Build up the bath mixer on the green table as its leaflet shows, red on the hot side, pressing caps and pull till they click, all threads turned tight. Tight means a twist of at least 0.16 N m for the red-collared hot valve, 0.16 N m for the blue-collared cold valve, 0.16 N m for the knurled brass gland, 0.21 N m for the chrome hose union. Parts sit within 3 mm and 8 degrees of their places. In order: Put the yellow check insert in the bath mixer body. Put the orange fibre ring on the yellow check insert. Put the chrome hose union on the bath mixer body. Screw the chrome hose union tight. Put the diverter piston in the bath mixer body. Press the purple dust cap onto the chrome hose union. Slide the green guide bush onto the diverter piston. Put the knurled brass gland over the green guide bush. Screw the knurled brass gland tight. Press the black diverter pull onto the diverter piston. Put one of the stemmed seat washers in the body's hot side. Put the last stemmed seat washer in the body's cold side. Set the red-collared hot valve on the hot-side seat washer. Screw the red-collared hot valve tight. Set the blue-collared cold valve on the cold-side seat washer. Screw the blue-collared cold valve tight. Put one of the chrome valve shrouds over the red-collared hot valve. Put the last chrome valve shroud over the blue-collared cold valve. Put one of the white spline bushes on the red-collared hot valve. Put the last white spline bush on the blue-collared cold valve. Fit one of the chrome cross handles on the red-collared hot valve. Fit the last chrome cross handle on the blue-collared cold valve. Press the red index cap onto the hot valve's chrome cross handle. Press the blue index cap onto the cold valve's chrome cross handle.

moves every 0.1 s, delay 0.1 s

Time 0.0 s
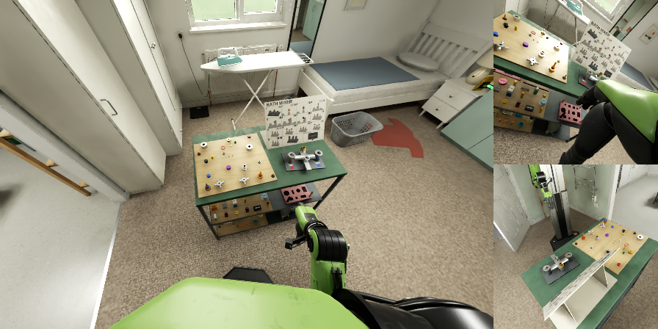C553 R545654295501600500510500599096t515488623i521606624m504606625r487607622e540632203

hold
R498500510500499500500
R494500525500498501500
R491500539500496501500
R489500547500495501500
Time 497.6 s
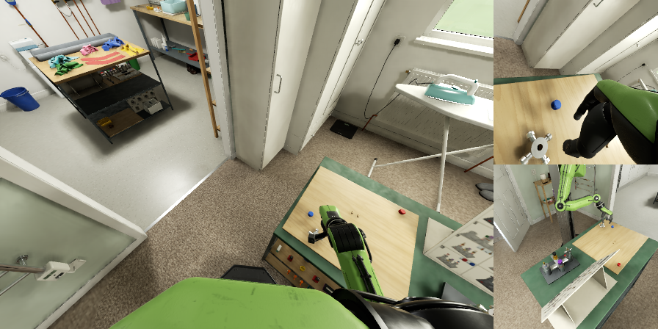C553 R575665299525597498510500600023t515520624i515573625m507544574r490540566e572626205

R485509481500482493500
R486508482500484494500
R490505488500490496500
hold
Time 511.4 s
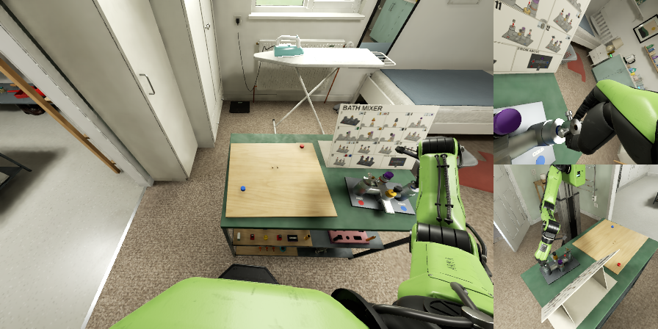C553 R666635328516594470589500546012t514528624i515565625m507545563r490543556e603598265

R499493500
R499487500500501500500
R500483500
R500485500499501500500
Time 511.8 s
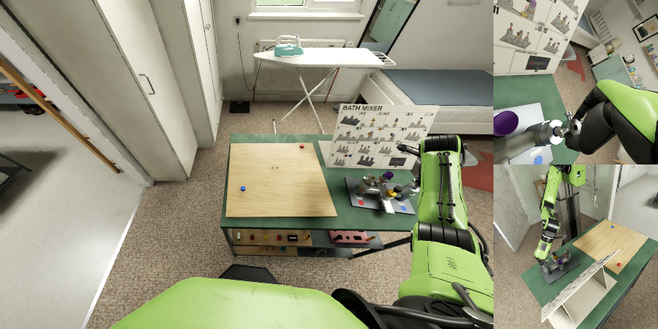C553 R666632328516594470589500546012t514528624i515565625m507545563r490543556e604597265

R500491500
hold
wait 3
R499499499
hold
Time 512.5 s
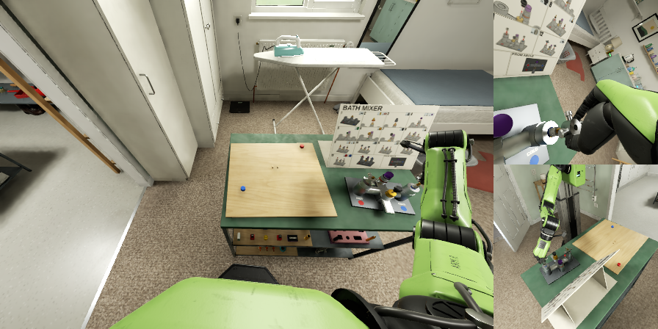C553 R666629328515594469589500545012t514528624i515565625m507545563r490543556e604596266

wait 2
R500500501
R500502501t502511497
R499504501500499500500
R499506500
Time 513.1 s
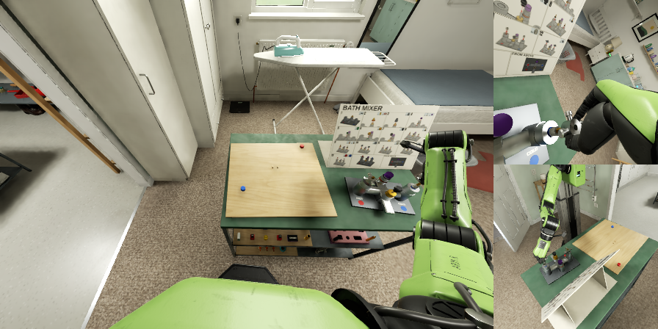C553 R666629328515594469589500545012t514528624i515565625m507545563r490543556e604596266

R500506500
R500505500
R500505500
R499506500500499500500
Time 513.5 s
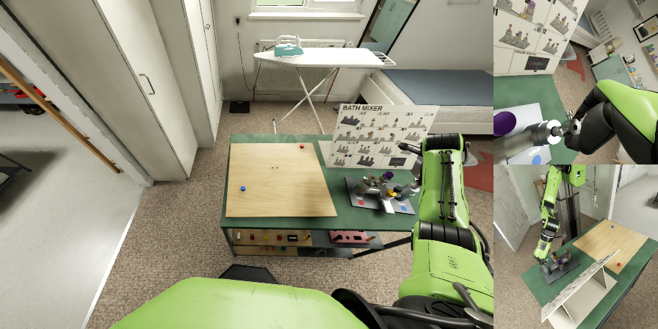C553 R666632328516594469589500546012t515528624i515565625m507545563r490543556e604597266

R499506500
R499505500
R500505500
R500506500
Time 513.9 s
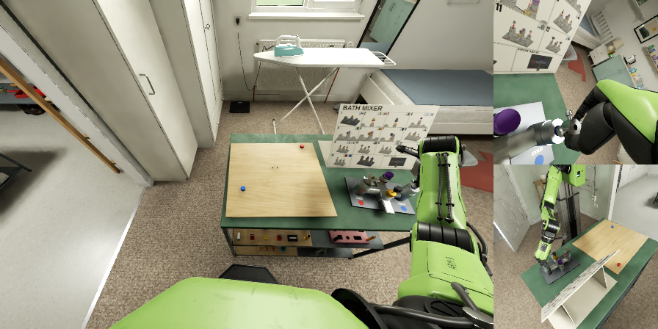C553 R666634328516594469588501547012t515528624i515565625m507545563r490543556e603598265

R500506500500499500500
R499507500
R499506501500499500500
R499504501
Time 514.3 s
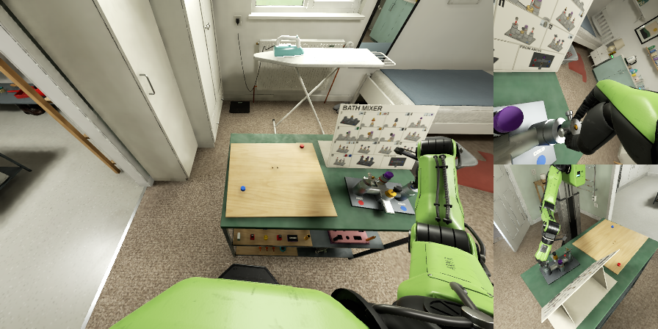C553 R666637328516594469588501548012t515528624i515565625m507545563r490543556e603598265

R499503500
hold
hold
hold
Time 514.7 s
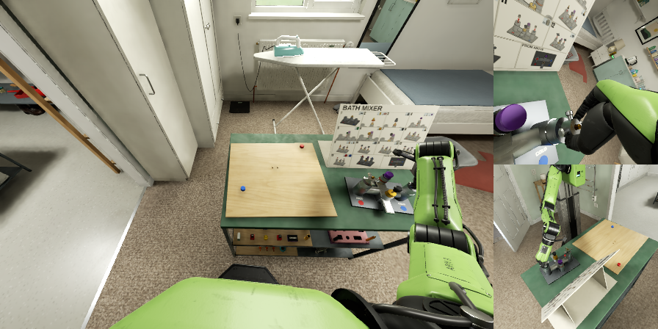C553 R666638328516594469588500548012t515528624i515565625m507545563r490543556e603599265

Rt500508498i501491498
Rt500503499i500497499
Rt500499500i500501500
Rt500498500i500502500
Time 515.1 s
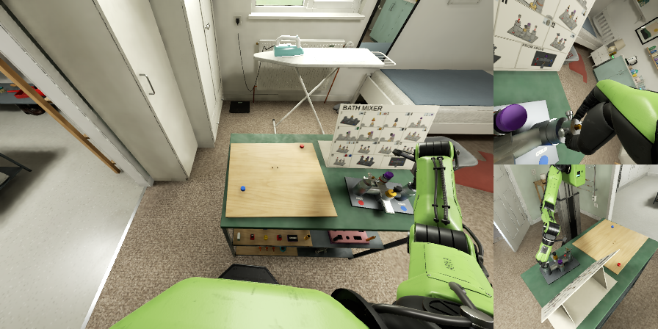C553 R666638328516594469588500548013t515528624i515566625m507545563r490543556e603599265

Rt500497500i500503500
Rt500496500i500504500
Rt500488500i500511500m500499505r500498504
Rt500482500i500518500m500498507r500497506
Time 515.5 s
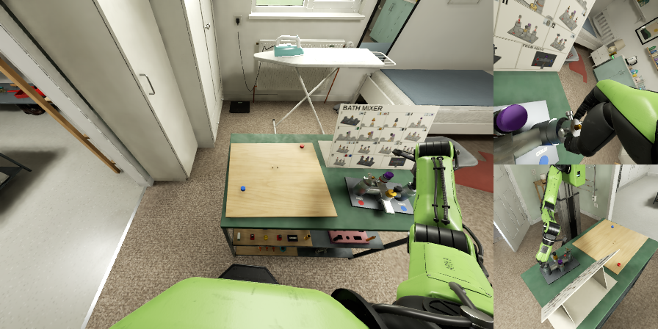C553 R666638328516594470588500548019t514524624i515570625m507545563r490543556e603599265

Rm500498508r500497507
Rm499500506r500499506
Rm499501504
hold
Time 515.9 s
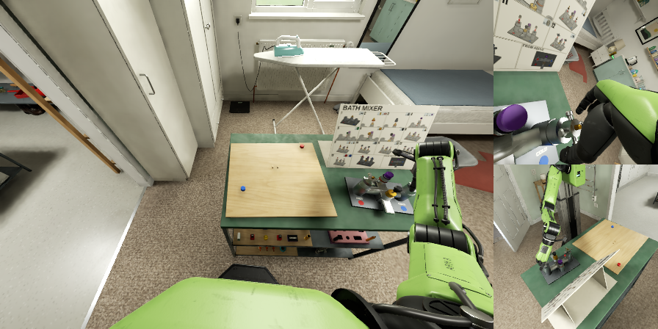C553 R666638328516594470588500548042t514507624i515587625m506543572r490540564e603599265

Rr500500501
Rm500500501
R499500500
hold
R498500499
R498500499
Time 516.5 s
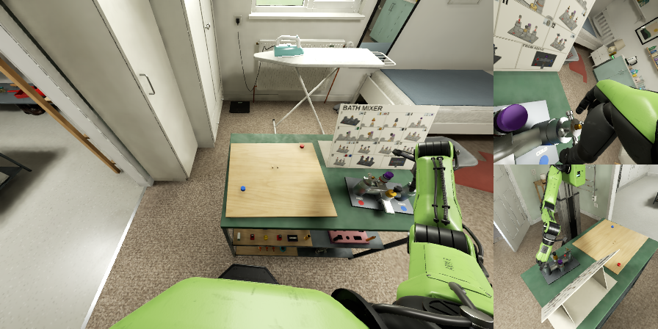C553 R666638328516594470588500548044t515507624i515587625m506544574r490540566e603599265

R497500499
R497500499500501500500
R497500499
R497499499
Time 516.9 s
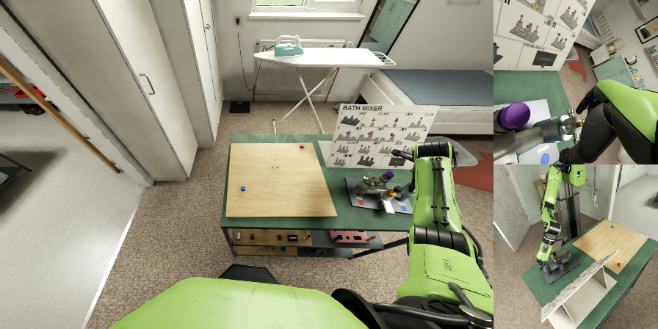C553 R665638327516594469588500547044t515507624i515587625m506544574r490540566e603600264

R497499499
R497500498500501500500
R498500498
R498500499
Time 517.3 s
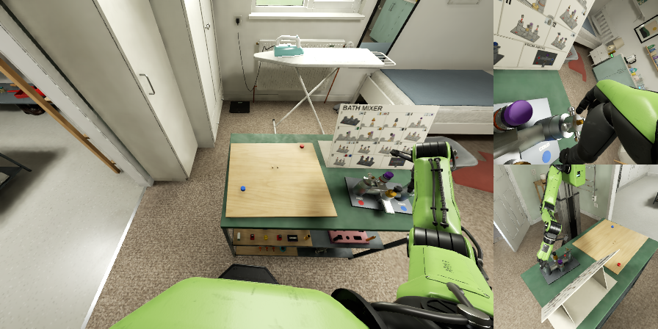C553 R664638327516594469589500546044t515507624i515587625m506544574r490540566e603600263

R497499499
R497500499500501500500
R497500499
R498500500500500500500
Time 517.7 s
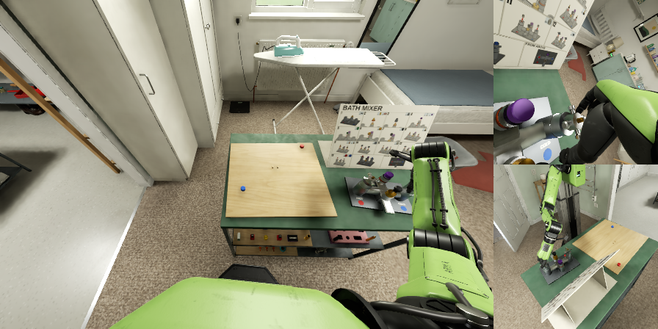C553 R663638326516594469589500546044t515507624i515587625m506544574r490540566e603601263

R498500501500499500500
R498499502
R497499503500499500500
R498499503500499500500
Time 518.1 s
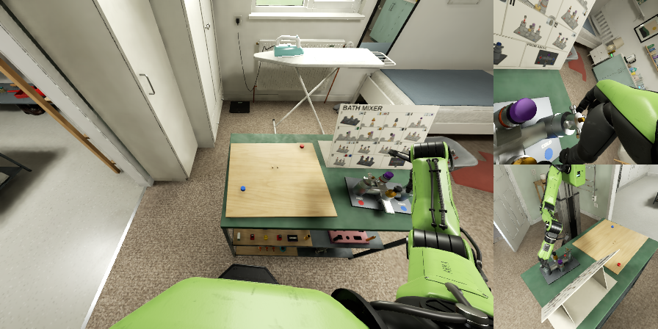C553 R662638327516594469589500547044t515507624i515587625m506544574r490540566e603601263

R498500502500499500500
hold
R498500500500499500500
R499500500
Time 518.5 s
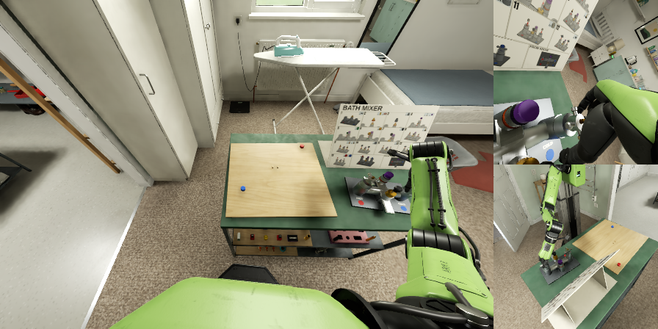C553 R661638328516594470588500548044t515507624i515587625m506544574r490540566e602601263

hold
hold
R501498500
R502495500500501500500
R502488499500502500500
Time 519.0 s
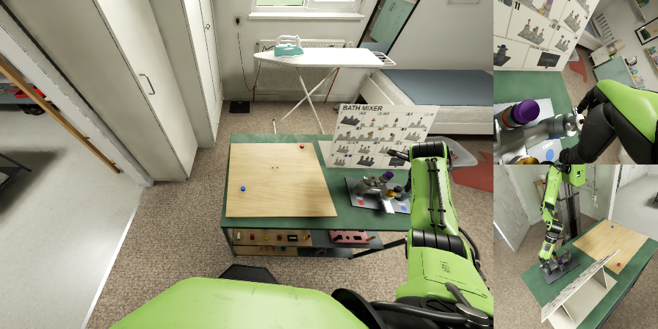C553 R662637328516594469588500548044t515507624i515587625m506544574r490540566e602601263

R501481499500503500500
R500476500
R500477500500502500500
R500486500
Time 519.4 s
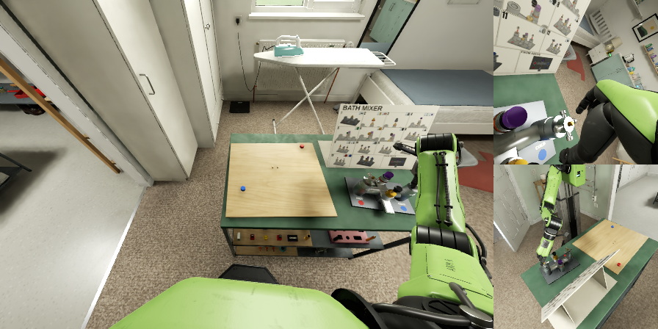C553 R662630328516594469589500545044t515507624i515587625m506544574r490540566e603599264

hold
hold
hold
B500500504
B500500517
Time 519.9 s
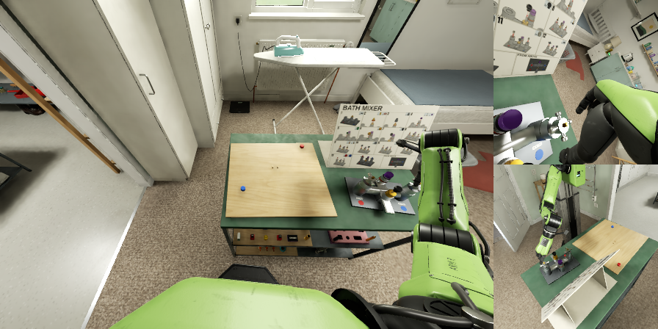C553 R662628328515594469590500544044t515507624i515587625m506544574r490540566e604598265

B500500536
R498499502 B500500554
B500500564
B500500567
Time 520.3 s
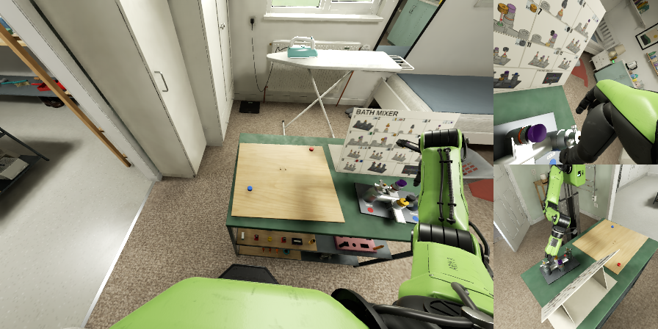C553 R662628328515594469590500544044t514507624i515587625m506544574r490540566e604598265

R499500500 B500500562
B500500552
R500500499 B500500536
R501500499 B500500517
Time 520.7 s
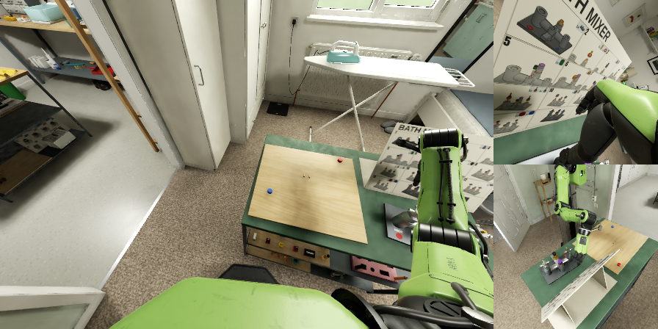C553 R661628328515594469590500545044t514507624i515587625m506544574r490540566e604598265

hold
R502500499
hold
hold
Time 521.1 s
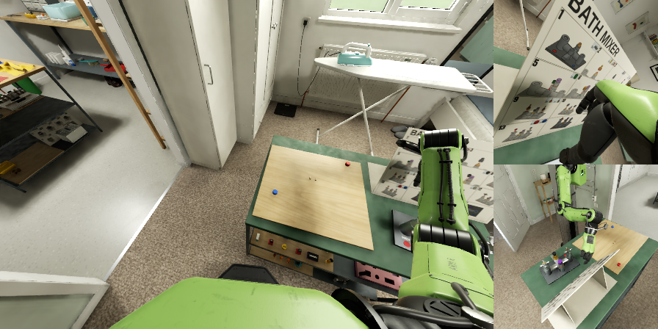C553 R662628328515594469590500544044t514507624i515587625m506544574r490540566e604598265

hold
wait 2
Rt501499500i501501500
Rt500496501i502505501m500500510
Rt500489501i505509501m499510531
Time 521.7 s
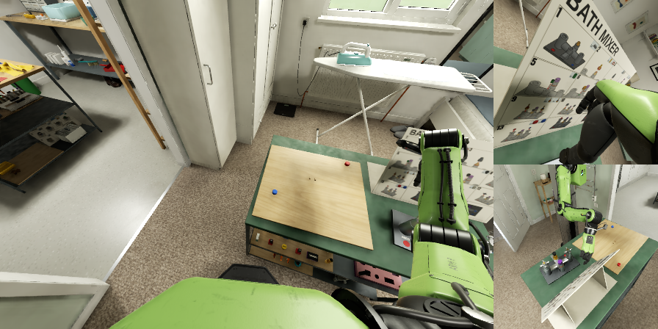C553 R662628328515594469590500544044t515507624i515587625m506544574r490540566e604597265

Rt500485500i506515499m499538547
Rt500486498i506510499m500554540
Ri504508498m501550520
Rm502530503
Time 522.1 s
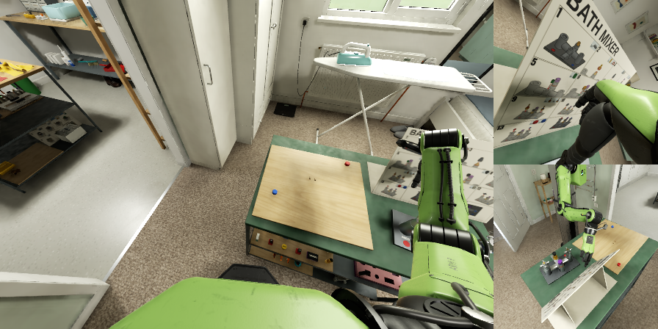C553 R662628328515594469590500544082t515492624i521602625m505575622r490540566e604598265

Rm501513499
hold
Rm500502500
hold
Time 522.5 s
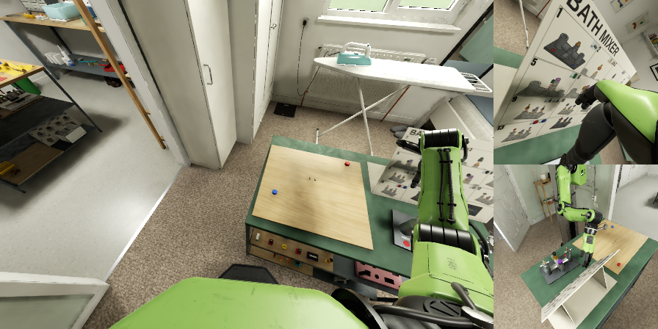C553 R662628328515594469590500544096t515488623i523605624m506606626r490540566e604598265

R499500500t500506501i500496501m500498500
R487500506501498500500t500515501i500485501m500489499
R470500514503496501500t500516501i500485501m500489500
R456499521504492502500t500513500i501488500m500488500
R450499524504490503500t500513500i501488500m500487500
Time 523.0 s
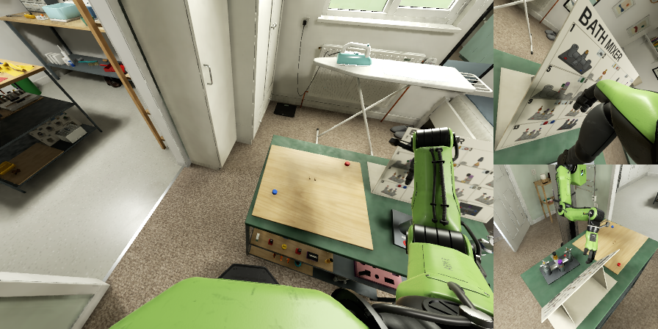C553 R654628331515595472588500548076t515503624i523591625m506596625r490540566e602600265

R449499525504488503500t500514500i500488500m500488500
R449500525504487503500t500515500i500488500m500488500
R448500526504486504500i500489500m500488500
R448501526504485504500t500502500i500495500m500488500
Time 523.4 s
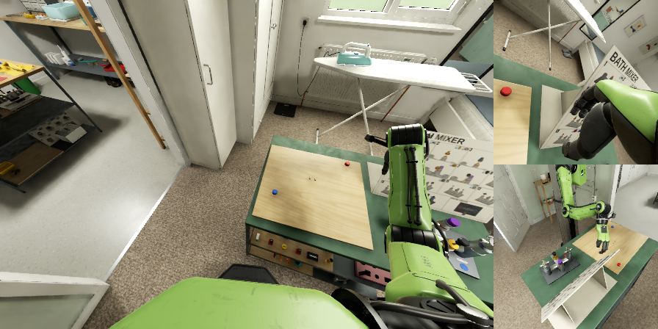C553 R631628343516597482576500565042t515520624i524575625m506579625r490540566e593608268

R453505529504486505500t500501500i500496500m500495500
R460513533505489505500t500499500
R481525535505495506500t501507499i499495499m500498499r500501499
R503535534506502506500t501500500i500499500m500499500r500500501
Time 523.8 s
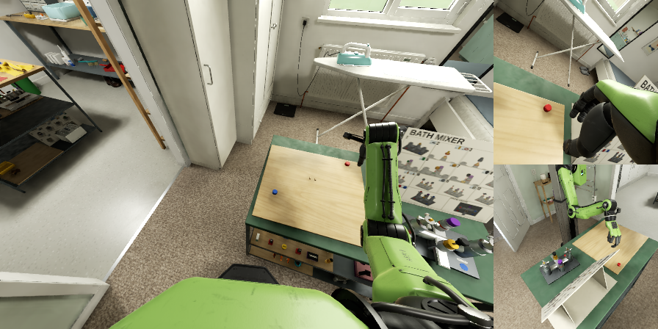C553 R616631355512599490566500576037t515521624i524571625m506574625r490540566e585611272

R519541533506506506500t501507499i500496499m500495499r500500499
R524542531506507506500t500499500i500502500m500499500r500500501
R523538527505506505500
R520532522505504504500i500503501
